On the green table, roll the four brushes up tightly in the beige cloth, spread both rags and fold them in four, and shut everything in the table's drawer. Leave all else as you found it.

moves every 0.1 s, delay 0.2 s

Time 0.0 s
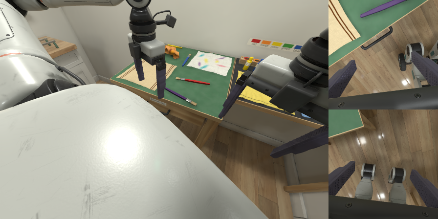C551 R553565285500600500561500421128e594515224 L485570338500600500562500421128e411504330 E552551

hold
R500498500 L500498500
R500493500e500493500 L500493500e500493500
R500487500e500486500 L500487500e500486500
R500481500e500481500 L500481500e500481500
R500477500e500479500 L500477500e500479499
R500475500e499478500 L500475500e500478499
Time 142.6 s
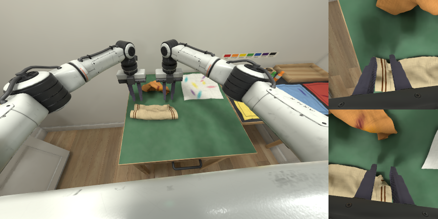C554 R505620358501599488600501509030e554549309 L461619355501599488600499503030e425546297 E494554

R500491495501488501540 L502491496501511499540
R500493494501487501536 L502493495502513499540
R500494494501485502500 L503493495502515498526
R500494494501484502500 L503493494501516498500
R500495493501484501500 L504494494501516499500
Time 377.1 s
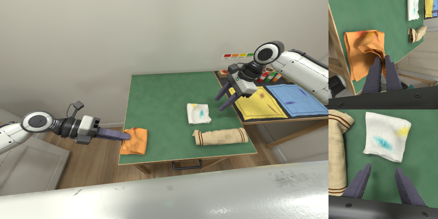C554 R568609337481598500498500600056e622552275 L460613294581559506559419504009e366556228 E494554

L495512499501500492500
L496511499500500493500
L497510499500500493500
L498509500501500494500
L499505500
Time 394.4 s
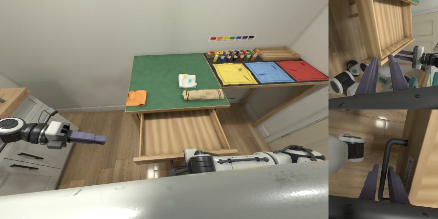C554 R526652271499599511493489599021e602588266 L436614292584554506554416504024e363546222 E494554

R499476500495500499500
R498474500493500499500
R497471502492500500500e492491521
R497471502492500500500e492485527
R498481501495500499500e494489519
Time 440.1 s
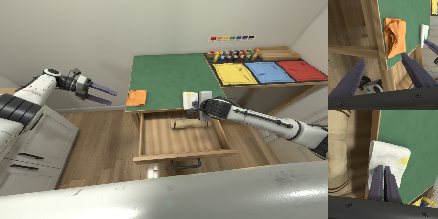C554 R543623351495573568495432573004e614571273 L427619356579561506560420504085e406556288 E494554

R500492500
R500495500
hold
hold
R500498496501500500540
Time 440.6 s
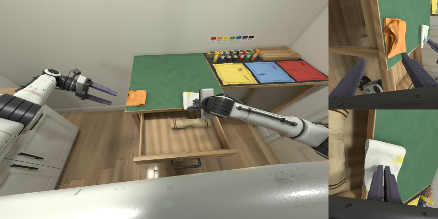C554 R543620351495573568495432573004e614570273 L427619356579560506560420504085e406556288 E494554

R500496491502500500540
R501496490502500500540
R501497490502500500540
R501497490502500500540
R500497491502500500536
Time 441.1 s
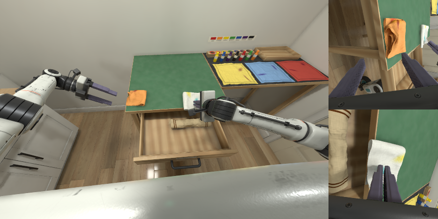C554 R543619348495571570495430571014e616569272 L427619356579560506560420504085e406556288 E494554

R500498495
R500500498
hold
hold
hold
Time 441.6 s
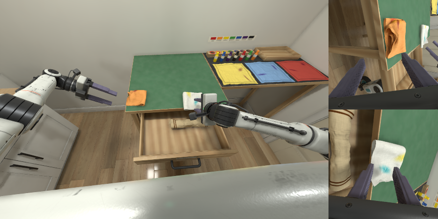C554 R543618345495570571495428570061e617569270 L427619356579560506560420504085e406556288 E494554

hold
R501506501
R502513501
R502516501
R502515501
R502514501
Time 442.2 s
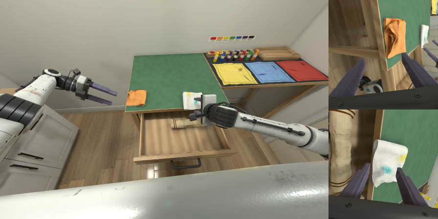C554 R544622345495570571495429570060e617571269 L427619356579561506560420504085e406556288 E494554

R501514500
R501512501
R500510503
R500508504
R499507504
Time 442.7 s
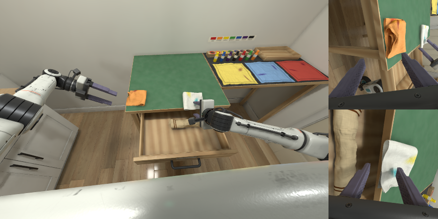C554 R545629346495570571495428570060e616573268 L427619356579561506560420504085e406556288 E494554

R500506502
R500505500
R500504500
R500504500
R500503498
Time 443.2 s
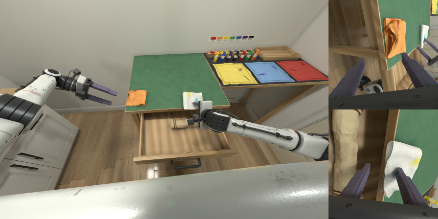C554 R544632347495570571495428570060e615574268 L427619356579561506560420504085e406556288 E494554

R500501495
R501500494
R501500494
R501501494
R501501495
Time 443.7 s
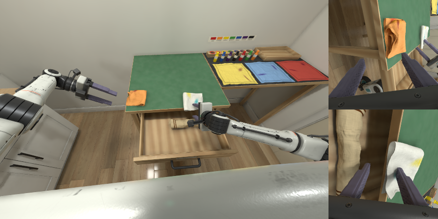C554 R545633345495570572495428570061e616574266 L427619356579560506560420504085e406556288 E494554

R500500497
hold
hold
R500501500
hold
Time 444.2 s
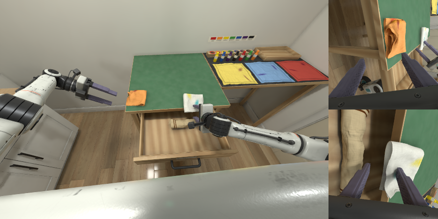C554 R545633343495570572495428570061e616574266 L427619356579561506560420504085e406556288 E494554

R500499501500500500467
R500497503
R500495504
R500494504
R499494504
R500498502
R500497503
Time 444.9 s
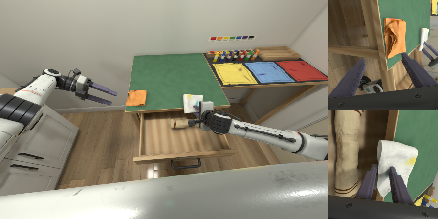C554 R545630345495569572495428569028e616573267 L427619356579560506560420504085e406556288 E494554

R500498502
hold
hold
R500498501500500500496
R500497502
R500497502
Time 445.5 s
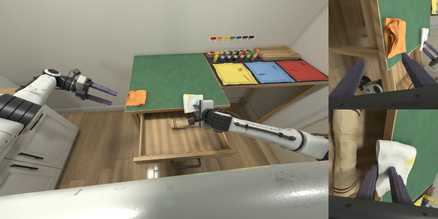C554 R545629346495570571495428570028e616573267 L427619356579561506560420504085e406556288 E494554

R500497501e501496503
R500496501500500500496
R500496502
R499497502500500500496
R499497501
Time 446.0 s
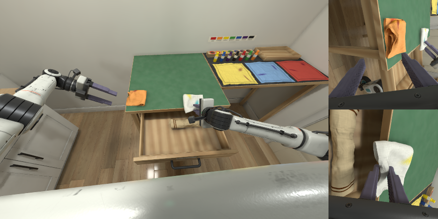C554 R545627347495570571495428570020e616572269 L427619356579561506560420504085e406556288 E494554

R500498501500500500496
hold
R500500500500500500497
R500500500
R500500500500500500497
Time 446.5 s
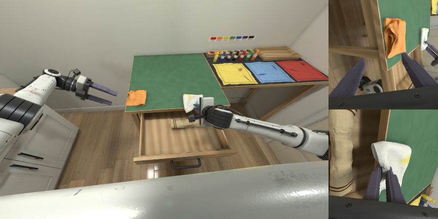C554 R544627347495570571495428570007e616571269 L427619356579561506560420504085e406556288 E494554

hold
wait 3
R500500500500500500508
R500497501499500500500
R500492501496500500500
R500489502494500500500
